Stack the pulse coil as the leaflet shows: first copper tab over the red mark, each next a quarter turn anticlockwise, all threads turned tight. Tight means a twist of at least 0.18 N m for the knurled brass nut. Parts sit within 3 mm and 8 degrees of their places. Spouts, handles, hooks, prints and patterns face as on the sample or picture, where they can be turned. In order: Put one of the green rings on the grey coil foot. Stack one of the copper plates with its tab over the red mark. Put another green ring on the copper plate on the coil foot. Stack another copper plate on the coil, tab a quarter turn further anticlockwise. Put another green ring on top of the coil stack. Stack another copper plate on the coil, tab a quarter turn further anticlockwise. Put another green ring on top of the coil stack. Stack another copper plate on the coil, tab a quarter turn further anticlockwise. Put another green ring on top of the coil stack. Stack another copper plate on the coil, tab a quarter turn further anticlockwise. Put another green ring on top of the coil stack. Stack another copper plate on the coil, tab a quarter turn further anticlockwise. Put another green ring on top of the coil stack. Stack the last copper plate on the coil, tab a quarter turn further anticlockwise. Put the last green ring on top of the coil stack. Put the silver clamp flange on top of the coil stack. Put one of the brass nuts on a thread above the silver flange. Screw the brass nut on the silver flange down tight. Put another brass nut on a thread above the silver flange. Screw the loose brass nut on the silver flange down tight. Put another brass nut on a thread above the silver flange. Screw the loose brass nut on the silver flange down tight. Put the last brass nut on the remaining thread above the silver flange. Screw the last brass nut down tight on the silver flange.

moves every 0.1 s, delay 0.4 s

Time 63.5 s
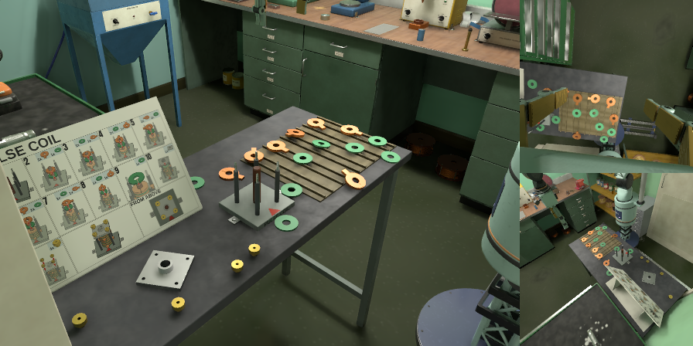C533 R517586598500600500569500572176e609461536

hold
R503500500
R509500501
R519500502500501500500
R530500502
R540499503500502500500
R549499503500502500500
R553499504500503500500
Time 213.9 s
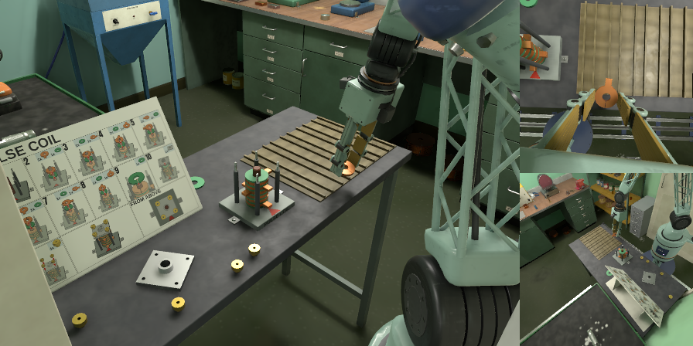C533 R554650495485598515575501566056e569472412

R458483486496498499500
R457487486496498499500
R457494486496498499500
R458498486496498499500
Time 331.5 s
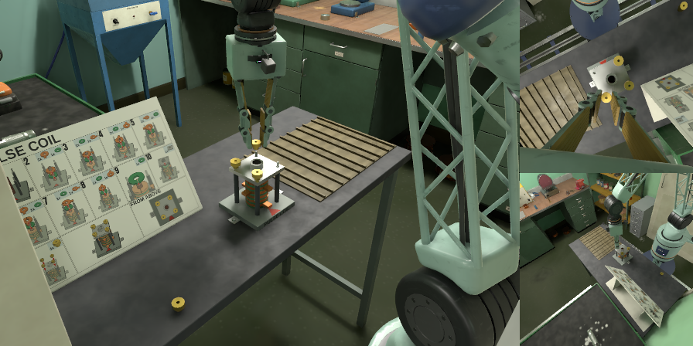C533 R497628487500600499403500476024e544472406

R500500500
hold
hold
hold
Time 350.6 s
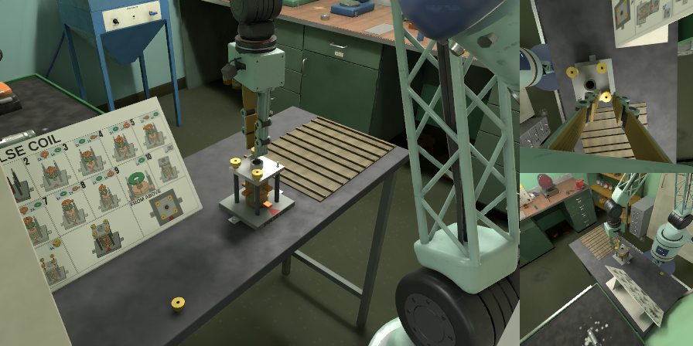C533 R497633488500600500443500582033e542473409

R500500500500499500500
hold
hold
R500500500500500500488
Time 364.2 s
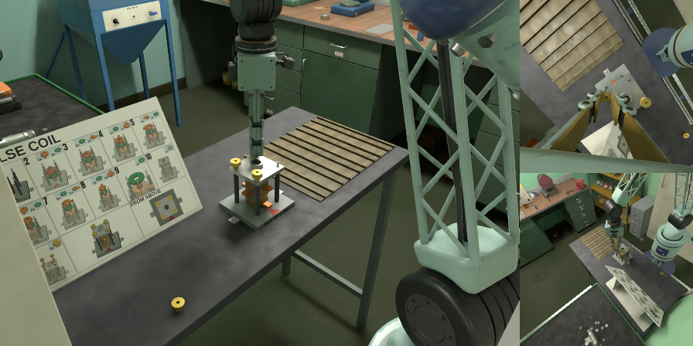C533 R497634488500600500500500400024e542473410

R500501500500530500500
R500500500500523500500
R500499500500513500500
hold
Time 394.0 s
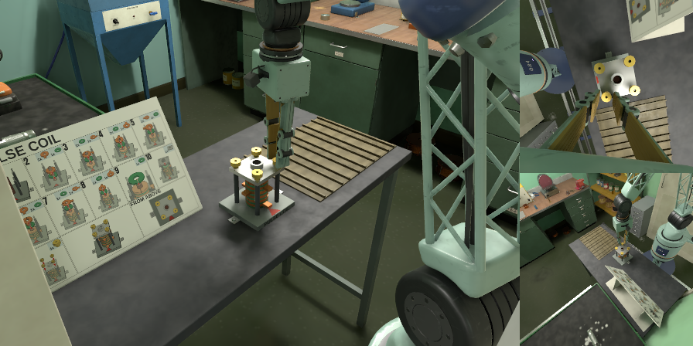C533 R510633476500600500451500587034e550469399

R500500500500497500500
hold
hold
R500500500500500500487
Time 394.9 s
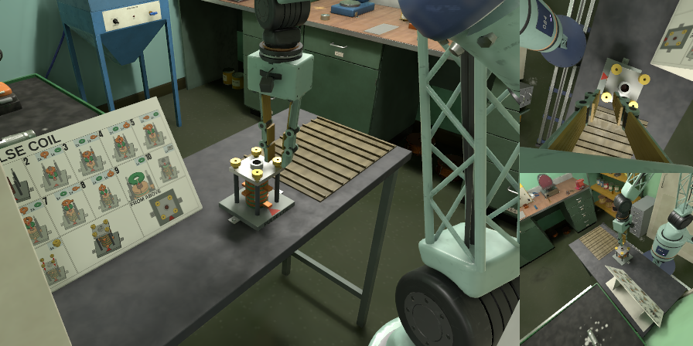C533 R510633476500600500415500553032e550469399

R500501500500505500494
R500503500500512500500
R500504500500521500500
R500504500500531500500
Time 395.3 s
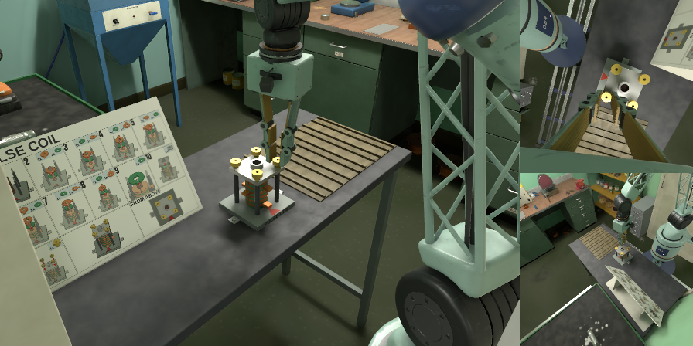C533 R510633476500600500415500553024e550469399

R500505500500538500500
R500504500500540500500
R500504500500540500500
R500504500500540500500
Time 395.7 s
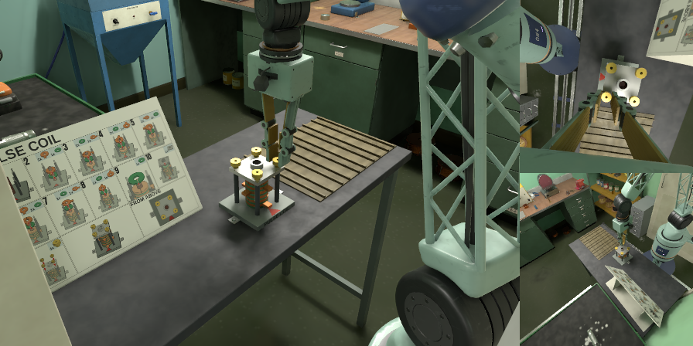C533 R510633476500600500430500571024e550469399

R500504500500539500500
R500504500500539500500
R500504500500540500500
R500504500500540500500
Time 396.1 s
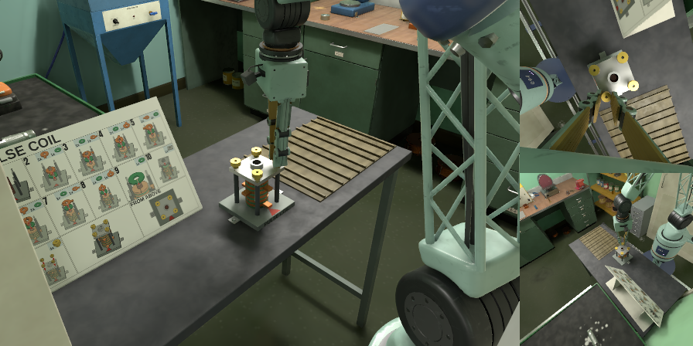C533 R510633476500600500481500598024e550469399

R500504500500540500500
R500504500500540500500
R500504500500540500500
R500504500500539500500
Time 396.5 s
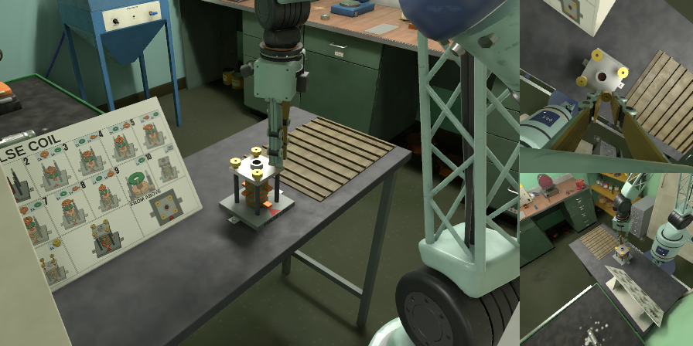C533 R510633476500600500539500592024e550469399

R500504500500539500500
R500504500500540500500
R500504500500540500500
R500504500500540500500
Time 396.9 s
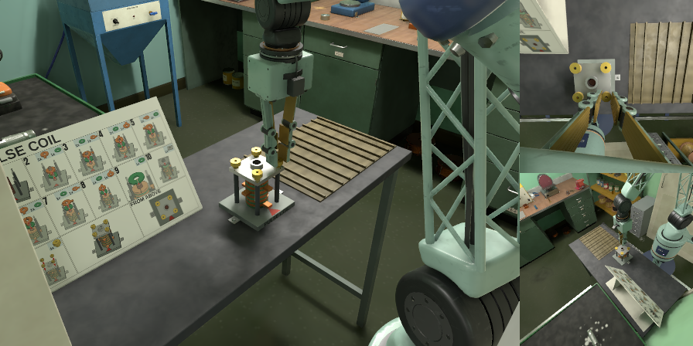C533 R510633476500600500584500555024e550469399

R500504500500540500500
R500504500500540500500
R500504500500540500500
R500504500500539500500
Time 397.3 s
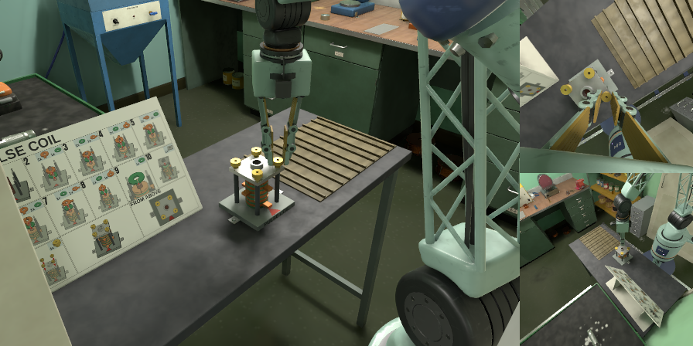C533 R510633476500600500600500499024e550469399

R500504500500539500500
R500504500500540500500
R500504500500540500500
R500504500500540500500
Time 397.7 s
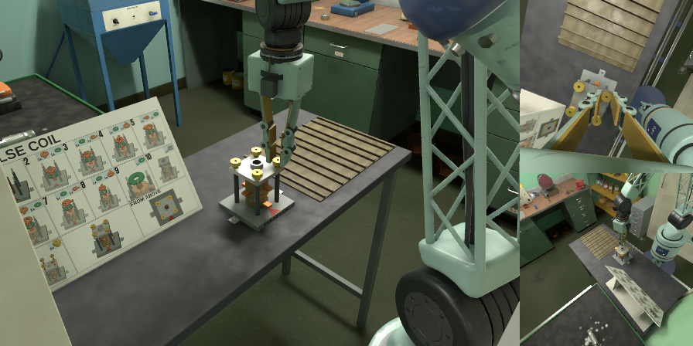C533 R510633476500600500583500444024e550469399

R500504500500540500500
R500504500500540500500
R500504500500539500500
R500504500500539500500
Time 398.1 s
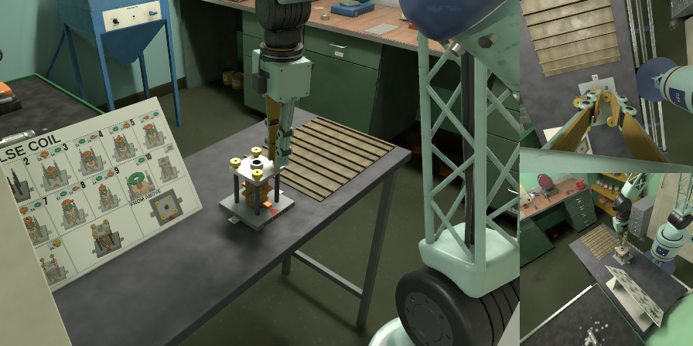C533 R510633476500600500538500407024e550469399

R500504500500540500500
R500504500500540500500
R500503500500535500500
R500502500500527500500
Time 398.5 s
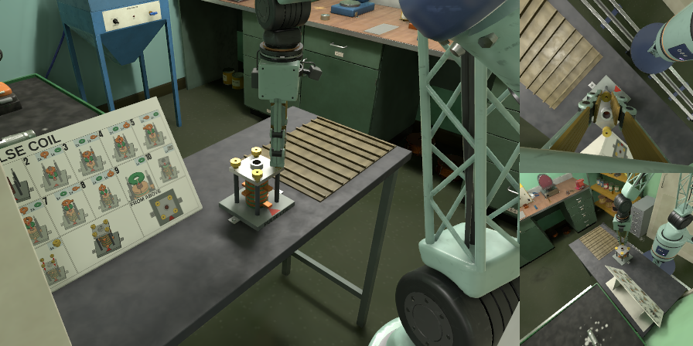C533 R510633476500600500480500402024e550469399

R500501500500517500500
hold
R500501500500502500500
hold
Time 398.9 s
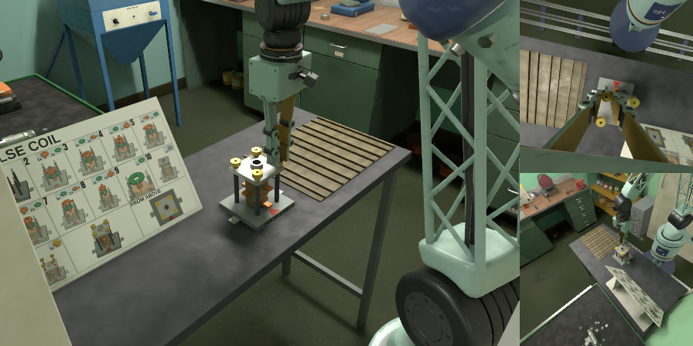C533 R510633476500600500433500426024e550469399

hold
R500501500500500500510
hold
hold
hold
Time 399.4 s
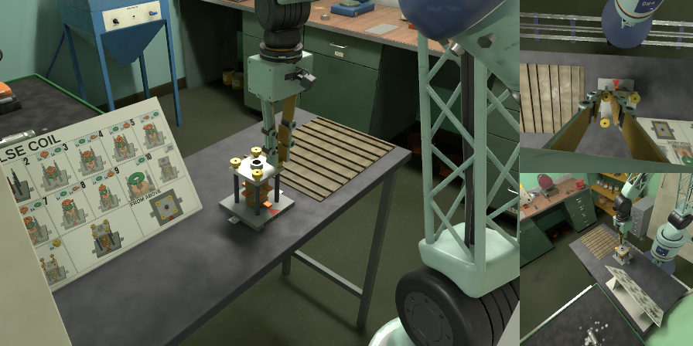C533 R510633476500600500425500434024e550469399

hold
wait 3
R500500500500496500500
R500499500500488500500
R500499500500479500500
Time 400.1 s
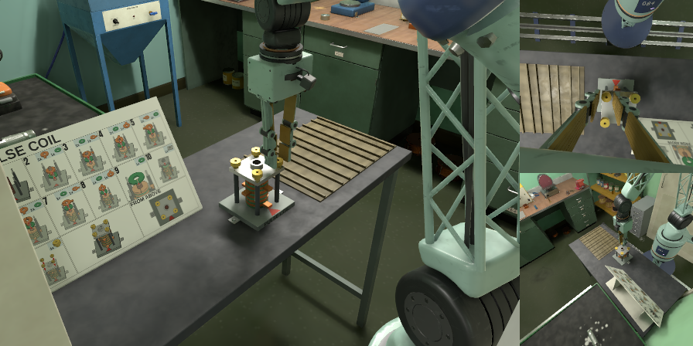C533 R510634476500600500425500434034e550469399

R500500500500469500500
R500500500500463500500
R500500500500461500500
R500500500500461500500
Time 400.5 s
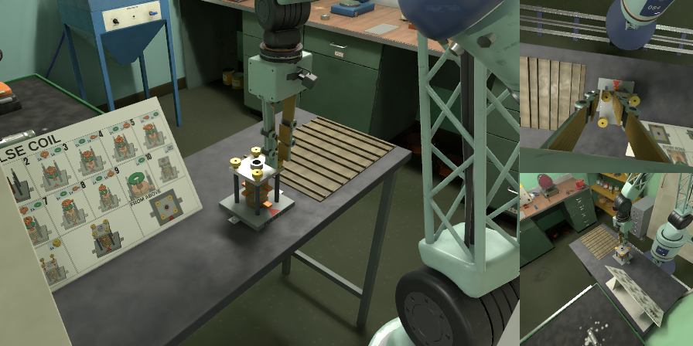C533 R510633476500600500434500425034e550469399

R500500500500461500500
R500500500500461500500
R500500500500461500500
R500500500500461500500
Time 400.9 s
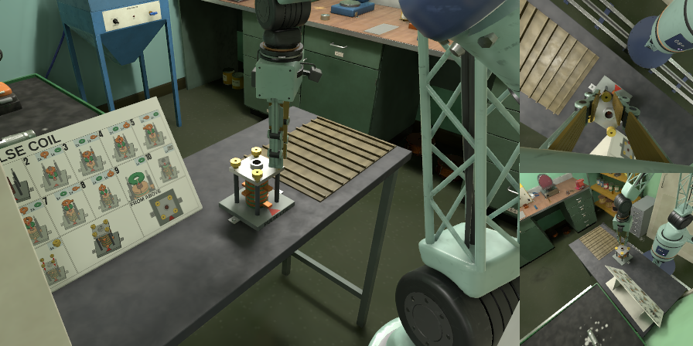C533 R510633476500600500482500402034e550469399

R500500500500461500500
R500500500500461500500
R500500500500461500500
R500500500500461500500
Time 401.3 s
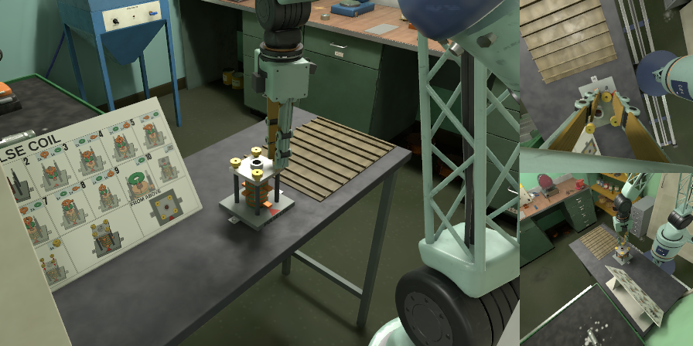C533 R510634476500600500540500408034e550469399

R500500500500461499500
R500500500500461499500
R500500500500461500500
R500500501500461500500
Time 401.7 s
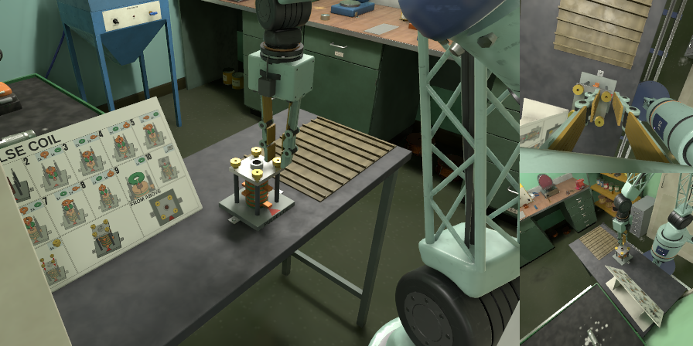C533 R510633476500600500584500446034e550469399

R500500500500461500500
R500500500500461500500
R500500500500461500500
R500500500500461500500
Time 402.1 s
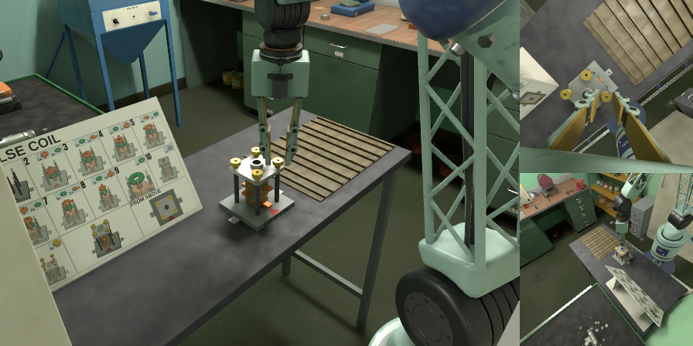C533 R510633476500600500600500502034e550469399

R500500500500461500500
R500500500500461500500
R500501500500461500500
R500500500500461500500
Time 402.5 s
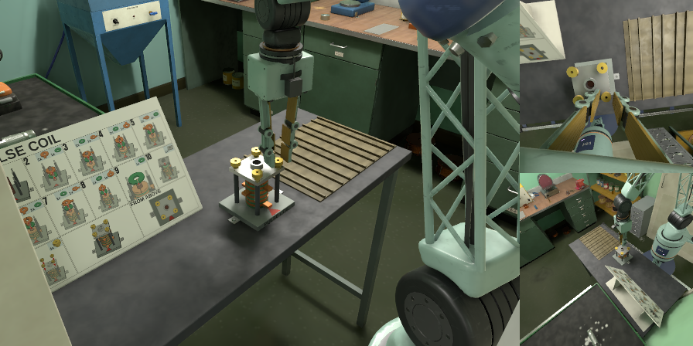C533 R510633476500600500582500558034e550469399

R500500500500461500500
R500500500500461500500
R500500500500461500500
R500500500500461500500
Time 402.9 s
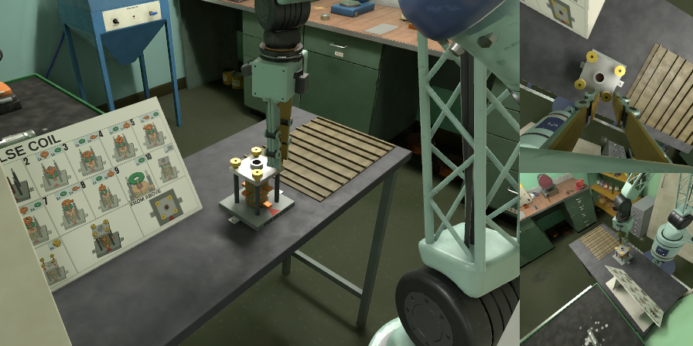C533 R510634476500600500536500593034e550469399

R500500500500461500500
R500500500500461500500
R500500500500461500500
R500500500500466500500
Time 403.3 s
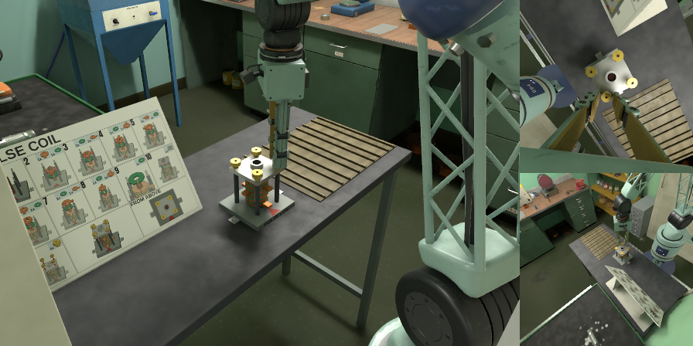C533 R510634476500600500478500598034e550469399

R500500500500474500500
R500500500500484500500
hold
R500500500500499500500
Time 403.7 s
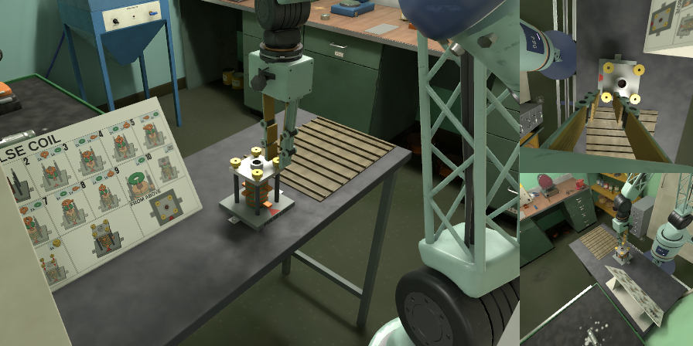C533 R510634476500600500428500569034e550469399

hold
hold
R500500500500500500487
hold
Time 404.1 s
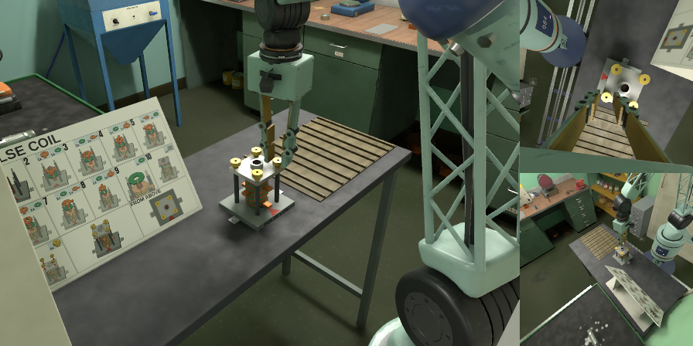C533 R510634476500600500415500553034e550469399

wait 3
R500500500500500500493
hold
hold
R500501500500504500500
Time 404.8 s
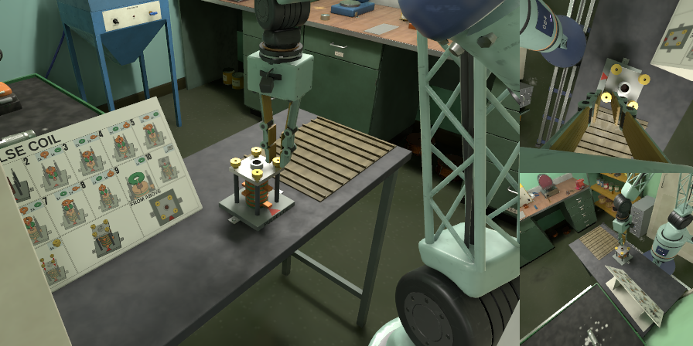C533 R510634476500600500415500553025e550469399

R500503500500512500500
R500505500500522500500
R500505500500532500500
R500505500500538500500
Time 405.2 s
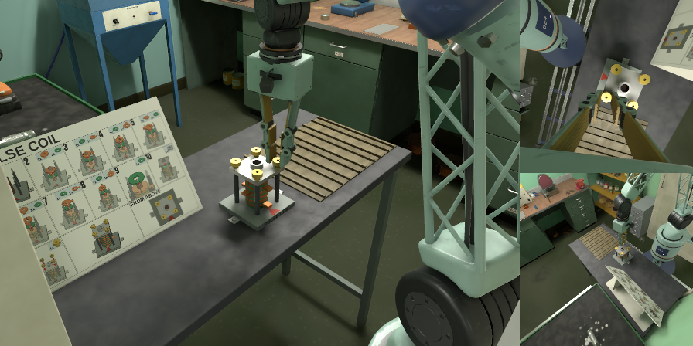C533 R510634476500600500415500553024e550469399

R500505500500539500500
R500505500500540500500
R500505500500540500500
R500505500500540500500
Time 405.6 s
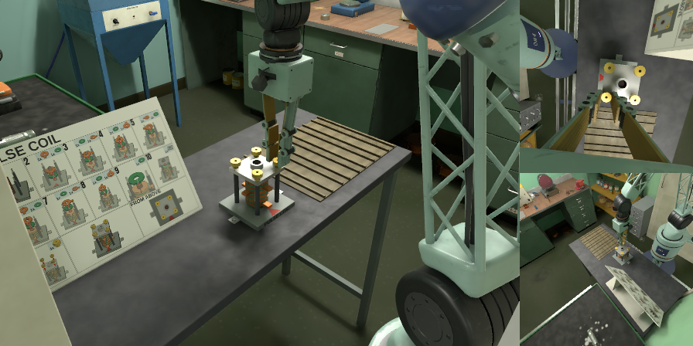C533 R510634476500600500436500576024e550469399

R500505500500540500500
R500505500500540500500
R500505500500540500500
R500505500500540500500
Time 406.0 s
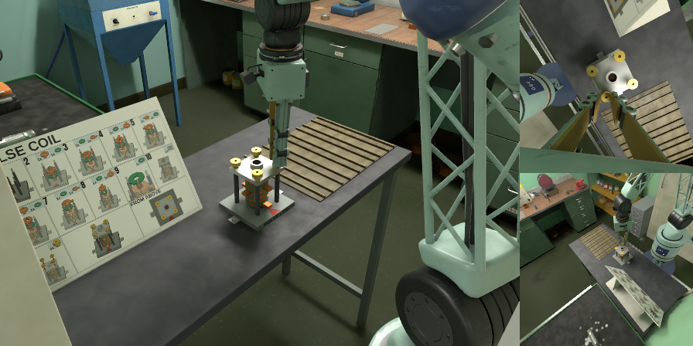C533 R510634476500600500489500599024e550469399

R500504500500540500500
R500504500500539500500
R500504500500539500500
R500504500500540500500
